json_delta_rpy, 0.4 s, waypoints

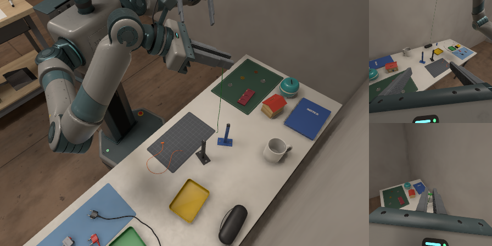R 731 -107 573, 65 59 -48, 67 -74 0, 14. L 427 266 378, 54 -70 -47, -68 -69 24, 128. Camera 907 -550 988, -33 45 -83, 84 54 -4

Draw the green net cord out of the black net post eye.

{"right": {"position": {"x": 7.2, "y": -101.3, "z": 6.2}, "rotation": {"roll": -0.1, "pitch": 0.3, "yaw": -8.7}, "grip": 0.08}, "left": {"position": {"x": 0.2, "y": -0.1, "z": -0.1}, "rotation": {"roll": 0.1, "pitch": 0.0, "yaw": 0.0}}}
